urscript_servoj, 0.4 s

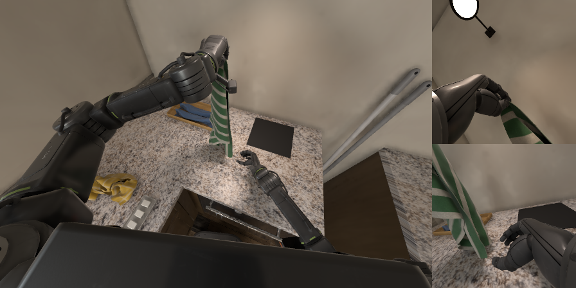R joints -2 24 -31 101 -3 -22 91, 494 -76 992, 37 76 -54, 91 -41 5, 33, tips 13 17 105, 18 62 105, 3 62 105, -10 63 102, -24 64 92. L joints 73 32 -64 121 6 -77 67, 580 31 1402, 74 -15 -66, -64 13 -75, 0, tips 14 -44 101, 19 -47 105, 3 -46 105, -10 -41 102, -23 -43 92. Torso joints 945. Base. Head 6 54. Camera 126 7 1605, 58 6 -81, 10 -100 0
servoj([-0.0291, 0.4201, -0.5347, 1.7558, -0.0543, -0.3849, 1.5931]) # right
rq_move(152) # right
set_thumb([0.013, 0.017, 0.105]) # right
set_index([0.018, 0.062, 0.105]) # right
set_middle([0.003, 0.062, 0.105]) # right
set_ring([-0.010, 0.063, 0.102]) # right
set_little([-0.024, 0.064, 0.092]) # right
servoj([1.2822, 0.5564, -1.1124, 2.1168, 0.1111, -1.3375, 1.1633]) # left
rq_move(255) # left
set_thumb([0.014, -0.044, 0.101]) # left
set_index([0.019, -0.047, 0.105]) # left
set_middle([0.003, -0.046, 0.105]) # left
set_ring([-0.010, -0.041, 0.102]) # left
set_little([-0.023, -0.043, 0.092]) # left
set_torso([0.945])
set_base([0.000, 0.000, 0.0000])
set_head([0.0998, 0.9484])

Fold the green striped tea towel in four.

servoj([-0.0207, 0.3992, -0.5371, 1.7402, -0.0646, -0.3867, 1.5898]) # right
set_thumb([0.017, -0.067, 0.085]) # left
set_index([0.016, -0.027, 0.095]) # left
set_middle([0.004, -0.037, 0.100]) # left
set_base([0.000, 0.000, 0.0001])
